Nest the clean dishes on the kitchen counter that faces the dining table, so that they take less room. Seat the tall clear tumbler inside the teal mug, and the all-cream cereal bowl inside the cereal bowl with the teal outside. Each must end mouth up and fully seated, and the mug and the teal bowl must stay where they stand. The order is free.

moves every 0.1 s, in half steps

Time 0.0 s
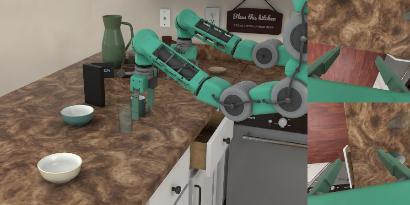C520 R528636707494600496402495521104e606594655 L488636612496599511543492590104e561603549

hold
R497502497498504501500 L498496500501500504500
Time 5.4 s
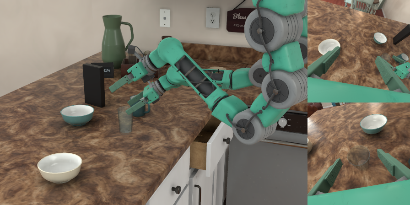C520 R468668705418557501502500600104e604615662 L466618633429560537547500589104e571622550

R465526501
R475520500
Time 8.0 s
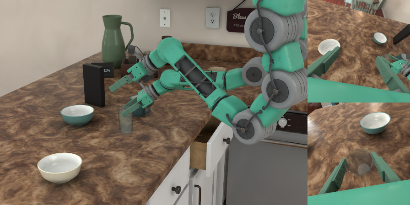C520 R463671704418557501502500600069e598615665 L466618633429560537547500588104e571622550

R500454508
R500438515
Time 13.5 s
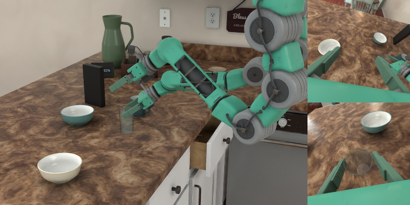C520 R463673704418557501501500600070e599615664 L466618633429560537547500588104e571622550

R500500500500500500460
R500500500500500500490
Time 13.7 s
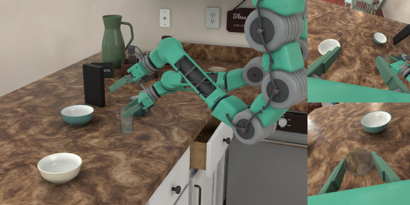C520 R463673704418557501501499600069e599615664 L466618633429560537547500588104e571622550

R500500500500500500490
R500500500500500500490
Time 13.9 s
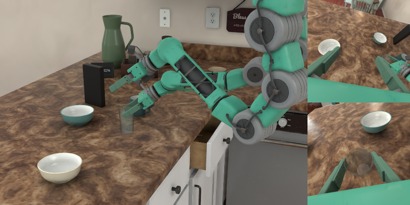C520 R463673704418557501501499600069e599615664 L466618633429560537547500588104e571622550

hold
hold
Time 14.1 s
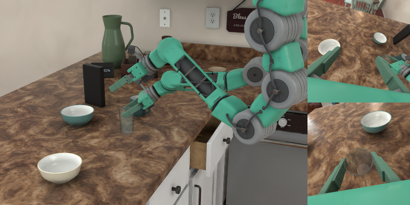C520 R463673704418557501501499600069e599615664 L466618633429560537547500588104e571622550

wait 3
R500488500
R500476502
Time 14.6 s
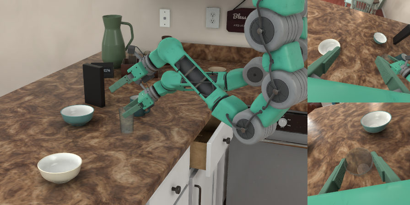C520 R464673703418557501501500600069e599615664 L466618633429560537547500588104e571622550

R500454508500502502500
R500440515500506500500
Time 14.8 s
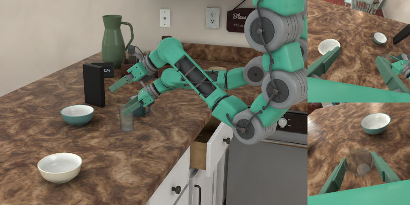C520 R463669704418557501501500600069e599614664 L466618633429560537547500588104e571622550

R504418526500510500500
R505404536500512500500
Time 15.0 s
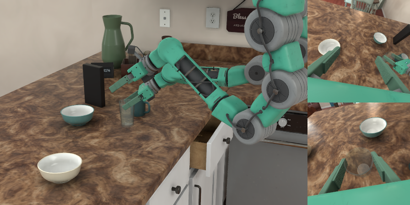C520 R464662706418558504504500600069e600612663 L466618633429560537547500588104e571622550

R509404556500514502500
R511416571500516500500
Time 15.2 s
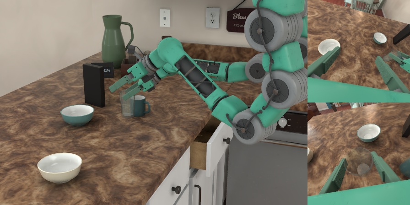C520 R465653711418557507509500600069e601610664 L466618633429560537547500588104e571622550

R514438590500518500500
R517454603500516500500
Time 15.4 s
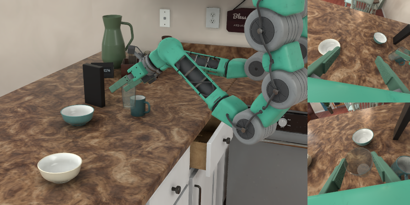C520 R466646719419557512515500599069e600609665 L466618633429560537547500588104e571622550

R521480611500514500500
R521490613500512502500
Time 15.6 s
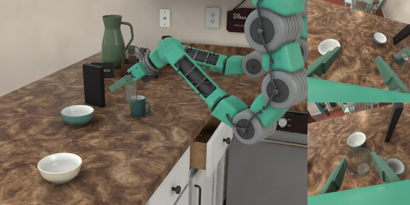C520 R468643729420557516519500598069e599607668 L466618633429560537547500588104e571622550

R521500613500512500500
R519502612500512500500
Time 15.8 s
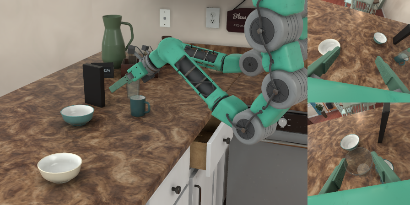C520 R470643741420557519523501597069e597606672 L466618633429560537547500588104e571622550

R519508604502514500500
R518512591502514500500
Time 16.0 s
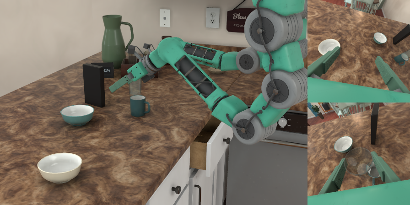C520 R472644751421557522527500596069e595605676 L466618633429560537547500588104e571622550

R514512566500512500500
R508508543500508500500
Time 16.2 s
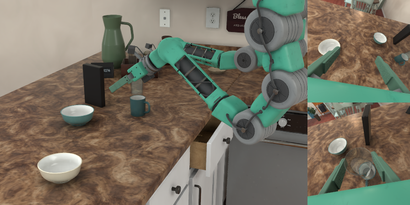C520 R474645758422557525531500595069e593605679 L466618633429560537547500588104e571622550

R503504521
hold
